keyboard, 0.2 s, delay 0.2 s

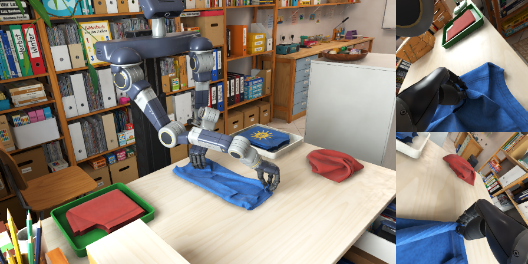R 250 681 1049, 9 100 1, 97 -9 25, 0, tips 15 37 125, 22 52 126, 3 50 125, -13 47 122, -27 49 110. L -35 670 1219, 2 100 4, 56 -4 83, 0, tips 16 -43 124, 23 -56 126, 3 -46 124, -12 -47 122, -28 -49 109. Base. Camera 717, -2 38 92, 100 5 0

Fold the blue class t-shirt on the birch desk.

-
